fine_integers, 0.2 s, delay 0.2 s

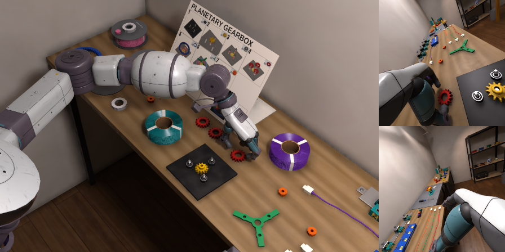R 646 -413 274, 77 14 -62, 16 -99 -2, 119, tips 21 -14 152, 30 130 154, 6 130 155. L 845 189 23, 1 -2 -100, -48 87 -3, 35, tips 23 -20 139, 23 -96 140, 9 -55 93. Base. Camera 318 -625 1143, 27 63 -72, 92 -39 0
64646,-41263,27384,-27446,-2139,-13235,11900,2129,-1356,15192,2994,12956,15361,574,13024,15452,84545,18894,2314,-7847,30329,-374,3465,2290,-2019,13937,2321,-9592,14046,853,-5456,9292,0,0,0

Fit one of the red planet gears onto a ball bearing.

64656,-41246,27378,-27442,-2137,-13233,11900,2124,-1353,15192,2996,12954,15362,572,13023,15453,84619,18870,1541,-7978,30295,-373,3496,2253,-1987,13974,2314,-9598,14039,856,-5454,9280,5,11,0
